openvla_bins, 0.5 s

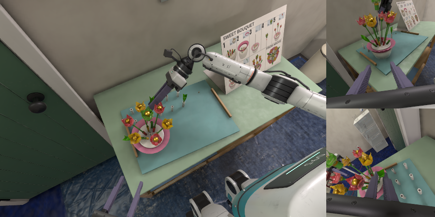R -45 -14 683, -64 71 30, -7 -44 90, 14. L -115 268 604, 24 -56 79, 97 22 -14, 60. Camera 765, -2 -47 -88

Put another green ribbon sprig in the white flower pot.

128 148 138 128 128 128 23 128 128 128 128 128 128 120
